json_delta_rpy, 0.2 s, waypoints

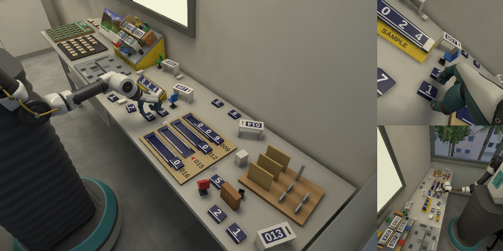R 501 -253 44, 0 0 -100, 99 -14 0, 45, tips 15 17 124, 23 76 126, 7 77 125, -10 40 66, -22 39 60. Base. Camera 0 -987 754, 53 52 -68, 69 -72 -1

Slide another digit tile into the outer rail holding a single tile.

{"arm": {"position": {"x": -0.5, "y": 0.0, "z": -8.5}, "thumb": {"thumb_x": -0.1, "thumb_y": 0.3, "thumb_z": 0.0}, "index": {"index_x": 0.0, "index_y": -0.2, "index_z": 0.0}, "middle": {"middle_x": -0.1, "middle_y": 0.5, "middle_z": 0.0}, "ring": {"ring_x": 0.0, "ring_y": 0.0, "ring_z": -0.1}, "little": {"little_x": 0.5, "little_y": -0.1, "little_z": -0.8}}, "base": {"forward": -0.1, "left": -0.1, "turn_left": 0.0}}
